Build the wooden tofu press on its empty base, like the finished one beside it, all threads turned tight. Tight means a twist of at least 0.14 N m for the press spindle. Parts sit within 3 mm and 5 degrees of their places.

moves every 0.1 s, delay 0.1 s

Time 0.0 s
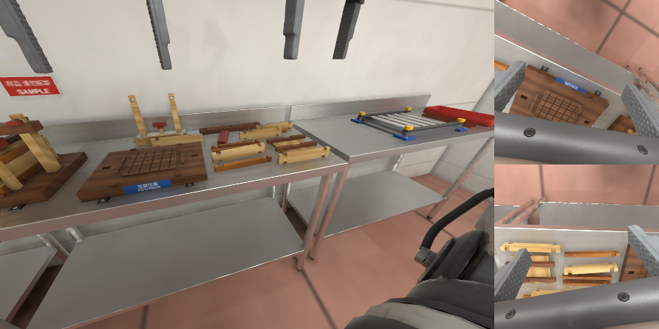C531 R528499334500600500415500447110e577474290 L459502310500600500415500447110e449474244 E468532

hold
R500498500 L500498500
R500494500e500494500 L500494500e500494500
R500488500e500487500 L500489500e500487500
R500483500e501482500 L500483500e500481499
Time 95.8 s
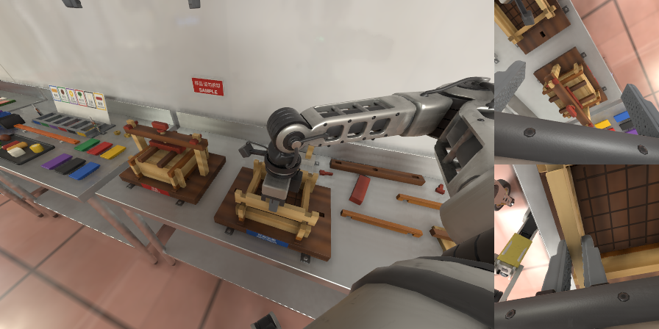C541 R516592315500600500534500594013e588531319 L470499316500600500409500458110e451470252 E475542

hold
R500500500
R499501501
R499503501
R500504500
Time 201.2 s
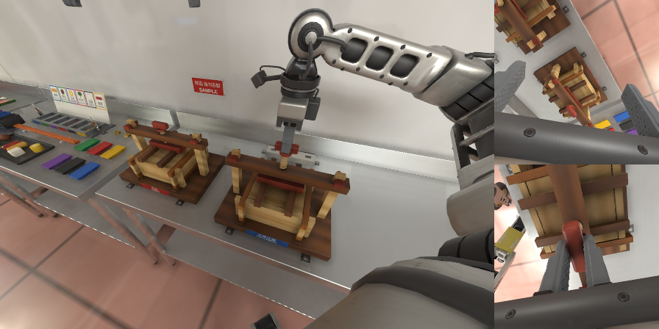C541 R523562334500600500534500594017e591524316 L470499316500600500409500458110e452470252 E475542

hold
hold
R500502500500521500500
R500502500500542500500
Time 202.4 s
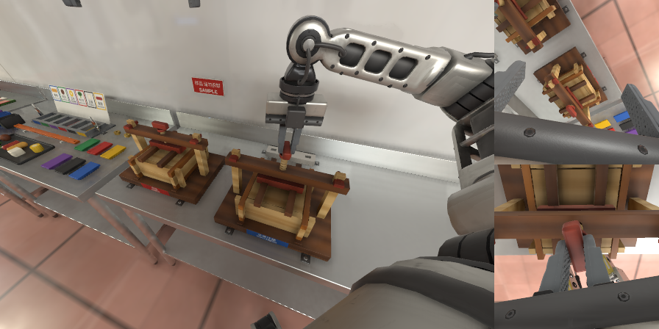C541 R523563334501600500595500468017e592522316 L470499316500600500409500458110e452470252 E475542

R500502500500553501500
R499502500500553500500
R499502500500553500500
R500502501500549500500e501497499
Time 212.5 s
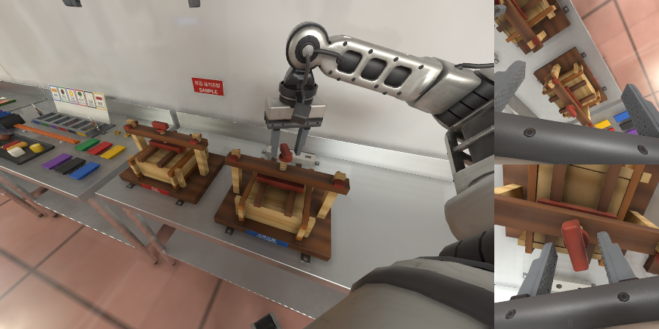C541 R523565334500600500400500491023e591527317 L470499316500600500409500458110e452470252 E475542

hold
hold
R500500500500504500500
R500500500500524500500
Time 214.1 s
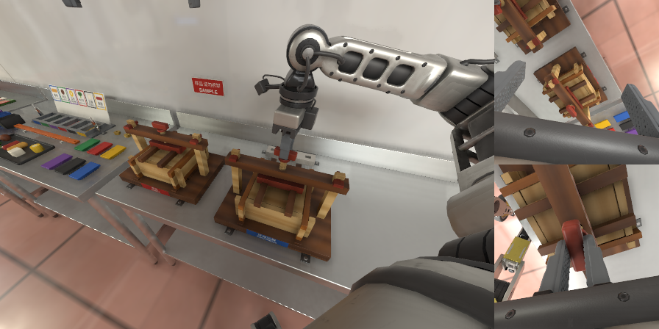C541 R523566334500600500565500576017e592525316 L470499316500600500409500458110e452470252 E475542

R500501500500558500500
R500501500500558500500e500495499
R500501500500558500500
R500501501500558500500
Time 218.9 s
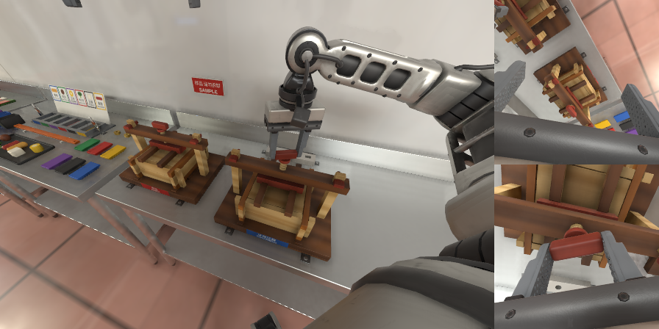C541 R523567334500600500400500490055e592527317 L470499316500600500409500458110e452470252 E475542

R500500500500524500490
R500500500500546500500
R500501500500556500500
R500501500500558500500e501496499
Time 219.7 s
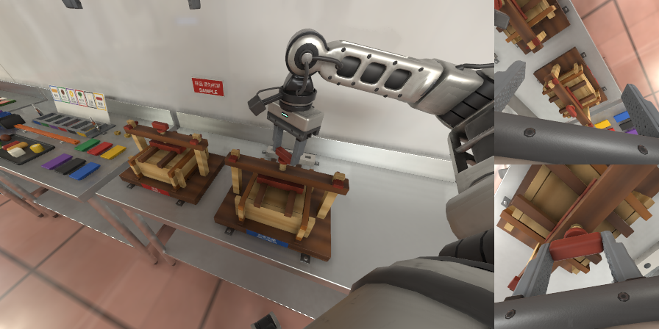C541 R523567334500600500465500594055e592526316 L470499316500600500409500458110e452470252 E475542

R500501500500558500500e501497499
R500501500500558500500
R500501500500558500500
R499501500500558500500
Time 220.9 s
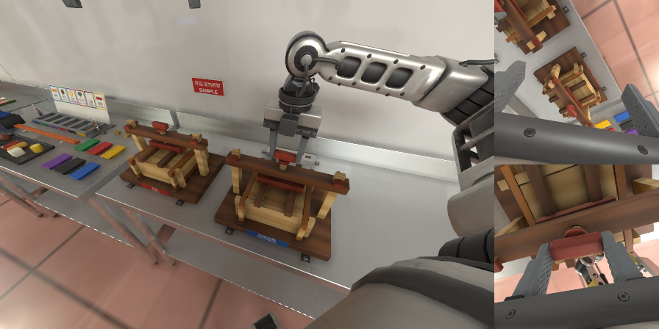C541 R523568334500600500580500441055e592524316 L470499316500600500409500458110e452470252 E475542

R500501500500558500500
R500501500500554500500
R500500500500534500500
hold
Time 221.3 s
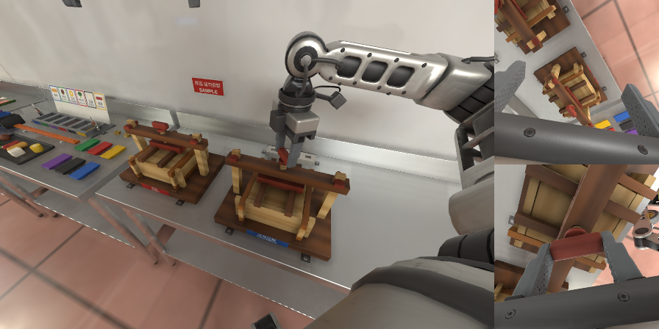C541 R523568334500600500514500401055e592523316 L470499316500600500409500458110e452470252 E475542

R500500500500502500500
hold
hold
R500500500500500500513
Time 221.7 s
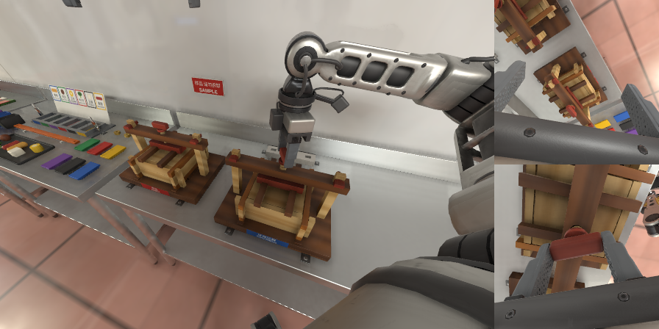C541 R523568334500600500509500400055e592523316 L470499316500600500409500458110e452470252 E475542

hold
hold
hold
R500500500500496500500
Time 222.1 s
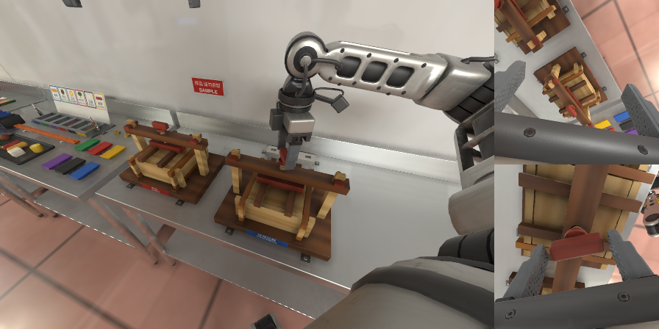C541 R523568334500600500509500400068e592523316 L470499316500600500409500458110e452470252 E475542

R500500500500476500500
R500500500500455500500
R500500501500444500500
R500500500500442500500e500500500
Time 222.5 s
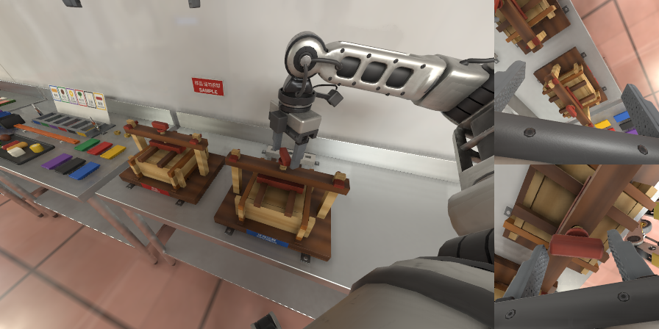C541 R523568334500600500560500420068e592524316 L470499316500600500409500458110e452470252 E475542

R500500500500442500500
R500500500500442500500
R500500500500442500500
R500500500500442500500
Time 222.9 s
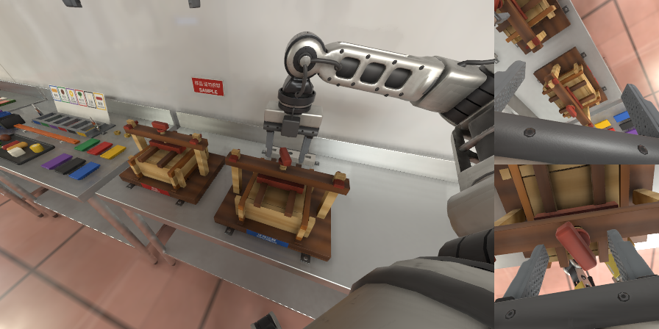C541 R523568334500600500600500493068e592525316 L470499316500600500409500458110e452470252 E475542

R500500500500442500500e502499499
R500500500500442501500
R500500500500442501500
R500500500500442500500
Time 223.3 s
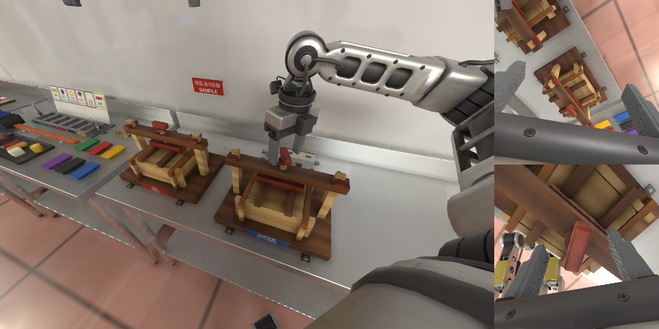C541 R523568334500600500570500571068e592525316 L470499316500600500409500458110e452470252 E475542

R500500500500442500500
R500500500500442500500
R500500500500443500500e500499500
R500500500500443500500
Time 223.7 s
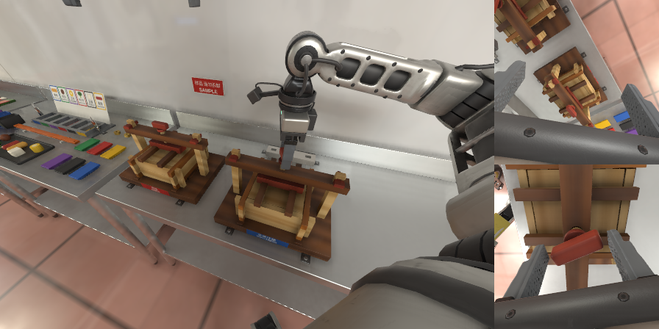C541 R523568334500600500493500600068e592526316 L470499316500600500409500458110e452470252 E475542

R500500500500442500500
R500500500500442500500
R500500500500442500500
R500500500500442500500e500500500
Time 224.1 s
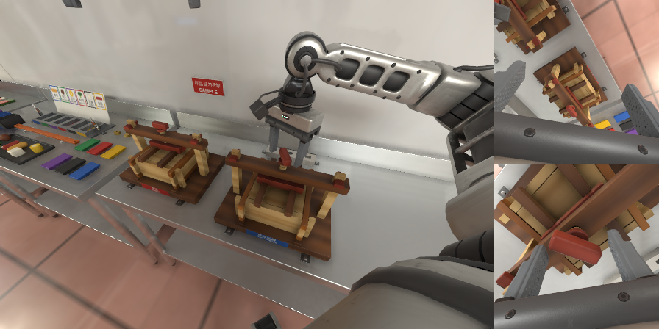C541 R523568334500600500420500560068e592527317 L470499316500600500409500458110e452470252 E475542

R500500500500442500500
R500500500500446500500
R500500500500466500500
R500500500500487500460
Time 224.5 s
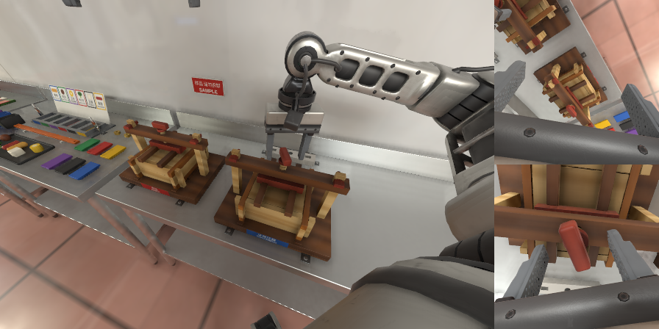C541 R523568334500600500400500492068e592528317 L470499316500600500409500458110e452470252 E475542

R500500500500498500460
R500500500500500500460
R500500500500500500472
hold
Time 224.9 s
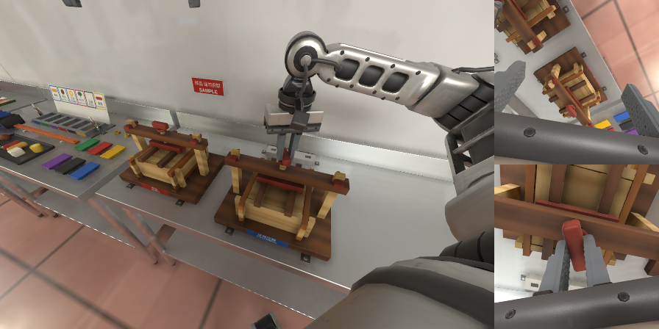C541 R523568334500600500400500490017e592528317 L470499316500600500409500458110e452470252 E475542

hold
R500500500500504500500
R500500500500524500500
R500501500500546500500e501496499
R500501500500556500500
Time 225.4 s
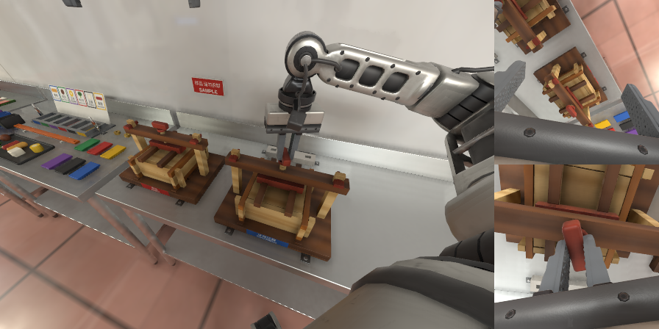C541 R523568334500600500401500514017e592527317 L470499316500600500409500458110e452470252 E475542

R500501500500558500500
R500501500500558500500
R500501500500558500500
R500501500500558500500
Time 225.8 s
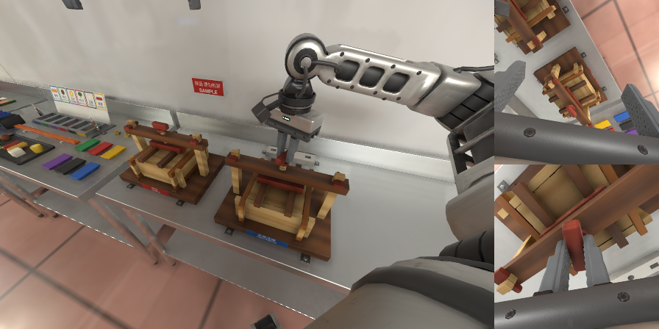C541 R523569334500600500445500584017e592527316 L470499316500600500409500458110e451470252 E475542

R500501500500558500500e501497499
R500501500500558500500
R500501500500558500500
R500501501500558500500
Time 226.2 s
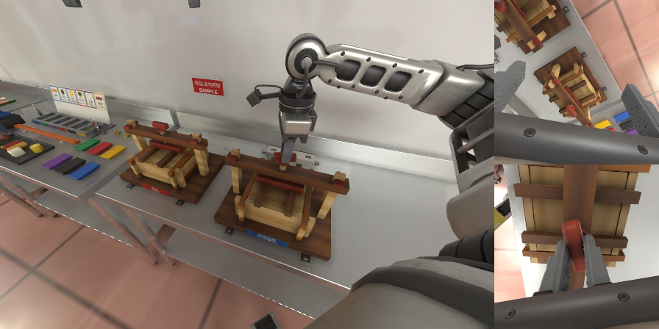C541 R523569334500600500527500596017e592526316 L470499316500600500409500458110e452470252 E475542

R500501501500558500500e499497500
R499501500500558500500
R500501500500558500500
R500501500500558500500
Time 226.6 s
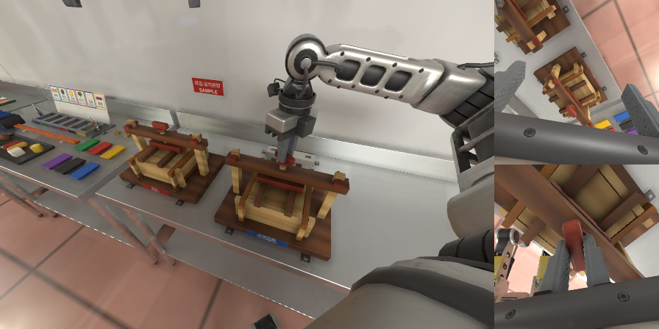C541 R523569334500600500591500542017e592526316 L470499316500600500409500458110e452470252 E475542

R500501500500558500500e499497500
R500501500500558500500
R500501500500558500500
R500501500499559500500
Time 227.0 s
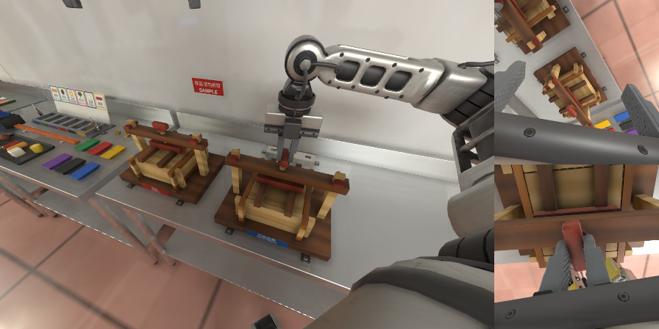C541 R523570334500600500591500459017e592525316 L470499316500600500409500458110e452470252 E475542

R500501500500558500500e499498500
R500501500500558500500
R500501500500554500500
R500501501500535500500
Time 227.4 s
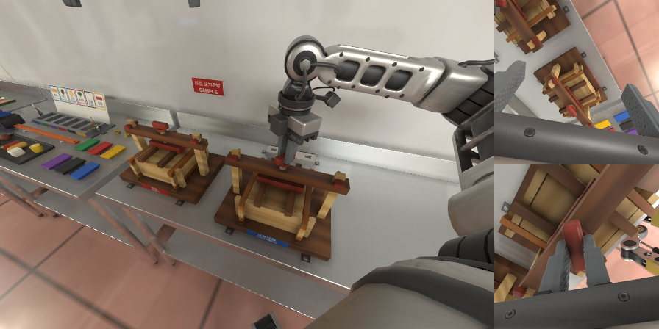C541 R523570334500600500529500404017e592525316 L470499316500600500409500458110e452470252 E475542

hold
R500500500
R500500500500500500500
R500500500500500500540
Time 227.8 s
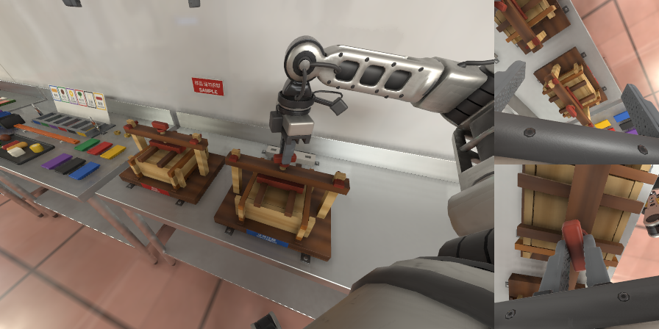C541 R523570334500600500509500400017e592525316 L470499316500600500409500458110e452470252 E475542

R500500500500500500540
R500500500500500500540
hold
hold
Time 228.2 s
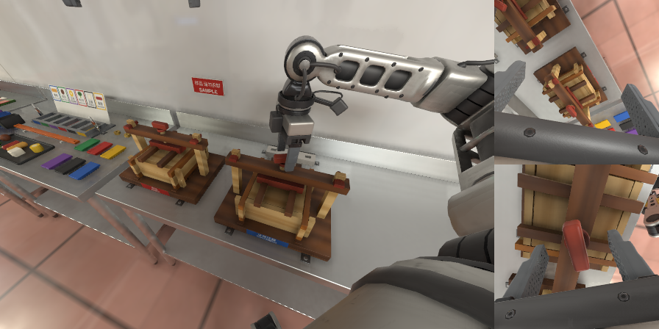C541 R523570334500600500509500400068e592525316 L470499316500600500409500458110e452470252 E475542

hold
R500500500500496500500
R500500500500476500500e499497500
R500500500500455500500
R500500500500444501500
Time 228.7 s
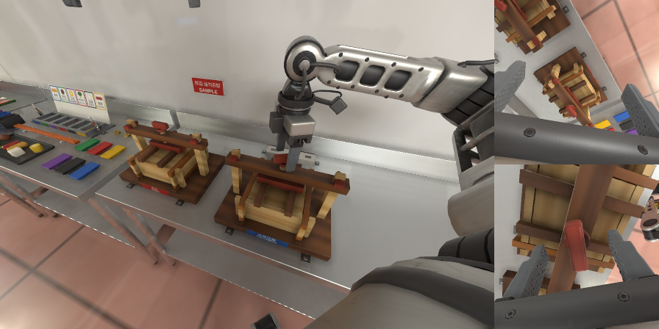C541 R523570334500600500532500405068e592524316 L470499316500600500409500458110e452470252 E475542

R500501500500442500500
R500500500500442500500
R499500500500442500500
R500500500500442500500e499498500
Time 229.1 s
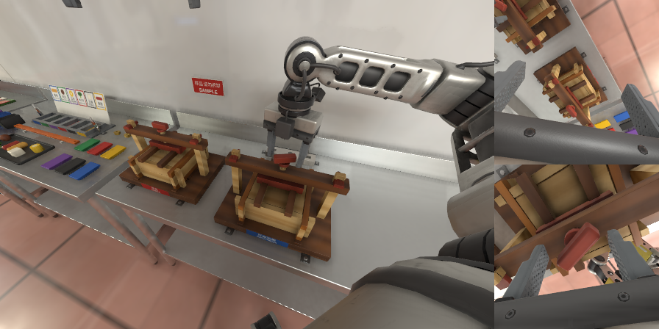C541 R523570334500600500592500462068e592526316 L470499316500600500409500458110e452470252 E475542

R500500500500442500500
R500499500500442501500
R500500500500442501500
R500500500500442500500
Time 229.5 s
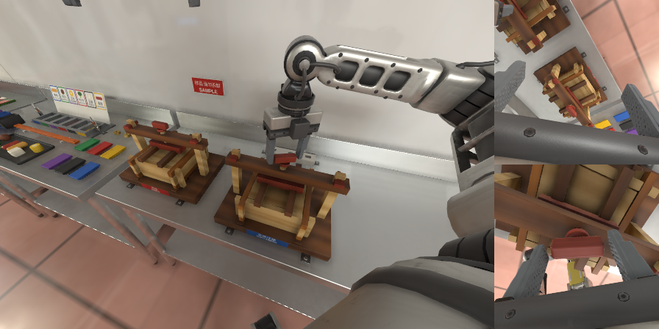C541 R523569334500600500589500545068e592526316 L470499316500600500409500458110e452470252 E475542

R500500500500442500500
R500500500500443500500e500500500
R501500500500443500500
R500500500500442500500
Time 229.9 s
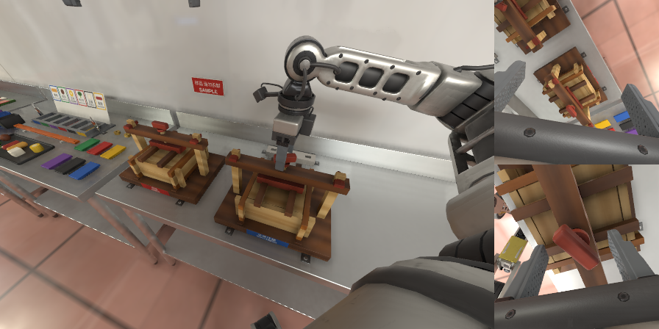C541 R523569334500600500525500597068e592526316 L470499316500600500409500458110e452470252 E475542

R500501500500442500500
R500500501500442501500e501498499
R500500500500442501500
R500500500500442500500
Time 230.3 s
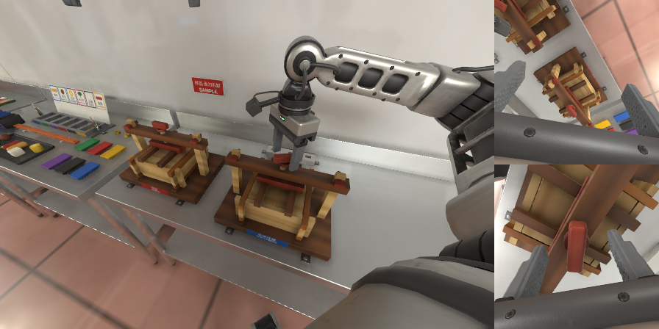C541 R523570334500600500443500582068e592527316 L470499316500600500409500458110e452470252 E475542

R500500500500442500500
R500500500500442500500
R500500500500446500500
R500500500500466500500
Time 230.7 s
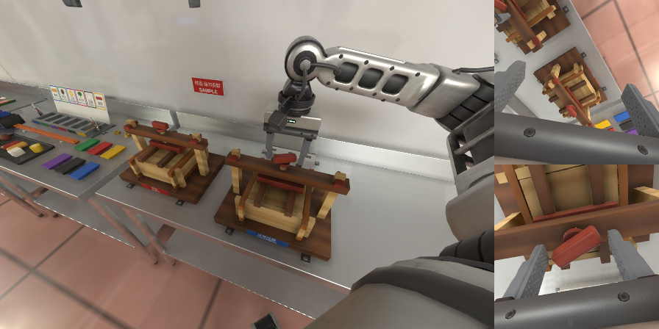C541 R523570334500600500401500511068e592528316 L470499316500600500409500458110e452470252 E475542

R500500500500487500460
R500500500500498500460
R500500500500500500460
R500500500500500500490
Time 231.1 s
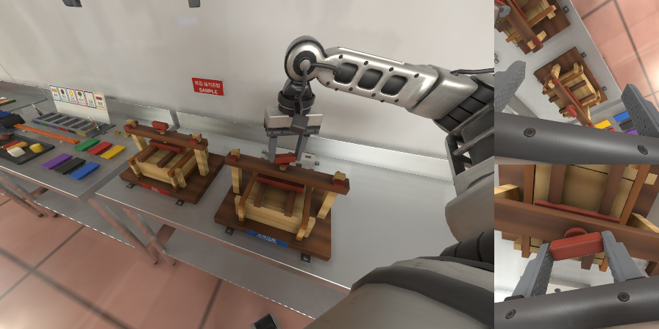C541 R523570334500600500400500490055e592528317 L470499316500600500409500458110e452470252 E475542

R500500500500504500490
R500500500500525500490e501496499
R500501500500546500500
R500501500500556500500
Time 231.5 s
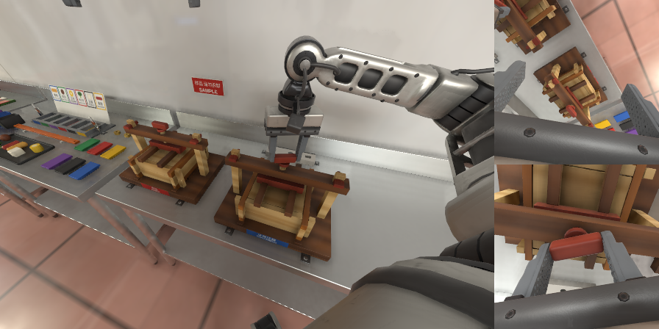C541 R523570334500600500401500515055e592527316 L470499316500600500409500458110e452470252 E475542

R500501500500558500500
R500501500500559500500
R500501500500559500500e499498500
R499501500500558500500
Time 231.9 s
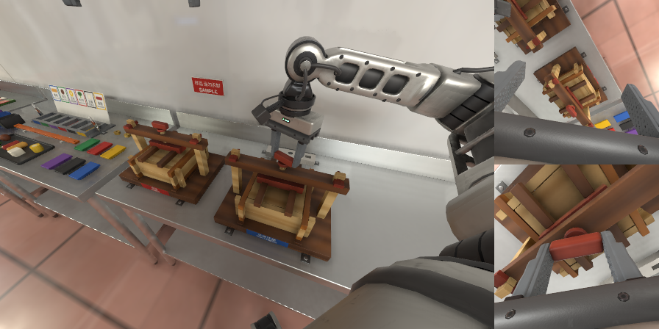C541 R523570334500600500447500585055e592527316 L470499316500600500409500458110e452470252 E475542

R500501500500558500500
R500501500500558500500e499498500
R500501500500559500500
R500501500500559500500
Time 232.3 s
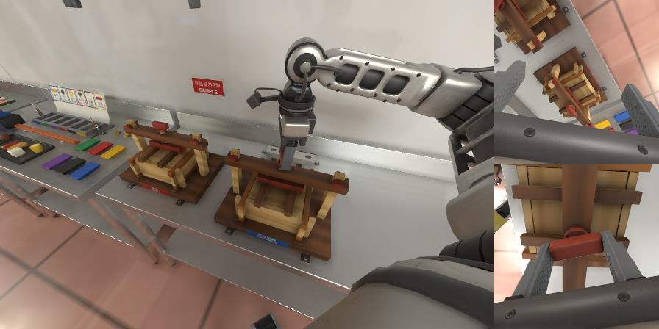C541 R523570334500600500529500596055e593527316 L470499316500600500409500458110e452470252 E475542

R500501500499559500500
R500501500499558500500e499497500
R500501500500554499500
R500501500500535499500
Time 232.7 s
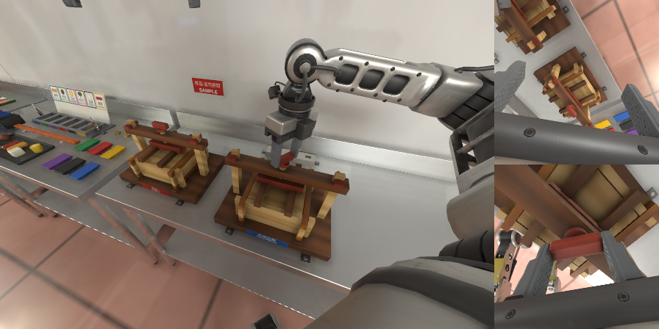C541 R523571334500600500591500541055e593526316 L470499316500600500409500458110e452470252 E475542

hold
R500500500500502500500
hold
R500500501500501500500
